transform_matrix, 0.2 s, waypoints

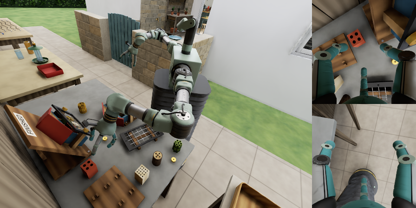R 492 -316 198, 46 -10 -88, -73 -60 -31, 142, tips 0 -82 147, 71 41 147, -71 41 147. L 418 590 139, 32 33 -89, 84 -54 10, 87, tips 0 51 147, 44 -26 147, -44 -26 146. Base. Camera 179 963 738, -1 -78 -63, -99 -8 11
right matrix: 0.503 -0.732 0.460 0.492 -0.790 -0.605 -0.098 -0.316 0.349 -0.314 -0.883 0.198; gripper: 0.142; thumb: 0.000 -0.082 0.147; index: 0.071 0.041 0.147; middle: -0.071 0.041 0.147
left matrix: 0.440 0.838 0.322 0.418 0.777 -0.535 0.332 0.590 0.450 0.104 -0.887 0.139; gripper: 0.087; thumb: 0.000 0.051 0.147; index: 0.044 -0.026 0.147; middle: -0.044 -0.026 0.146
base: 0.000 0.000 0.000

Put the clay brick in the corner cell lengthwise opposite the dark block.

right matrix: 0.503 -0.732 0.460 0.492 -0.791 -0.605 -0.097 -0.316 0.349 -0.314 -0.883 0.198
left matrix: 0.426 0.838 0.340 0.425 0.764 -0.535 0.360 0.629 0.484 0.107 -0.869 0.140; index: 0.045 -0.026 0.146; middle: -0.045 -0.026 0.147
